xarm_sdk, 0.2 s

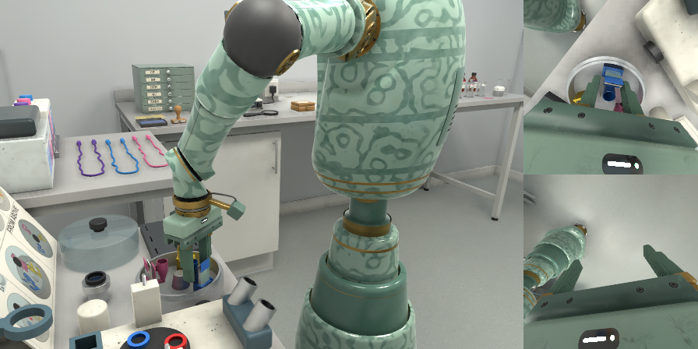R 185 -570 290, 0 0 -100, 0 -100 0, 110. L 239 460 63, -2 0 -100, 12 99 0, 38. Base. Camera -139 1014 483, 38 -86 -33, -91 -41 1
right.set_servo_cartesian([184.8, -570.2, 290.3, 180.0, 0.0, 0.0])
right.set_gripper_position(850)
left.set_servo_cartesian([238.8, 459.8, 63.3, -180.0, -0.9, 173.3])
left.set_gripper_position(290)
base.move(0.0, 0.0, 0.0)

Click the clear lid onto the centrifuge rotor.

right.set_servo_cartesian([184.9, -570.3, 290.2, 180.0, 0.0, 0.0])
left.set_servo_cartesian([237.7, 459.8, 70.9, -180.0, -0.9, 173.3])
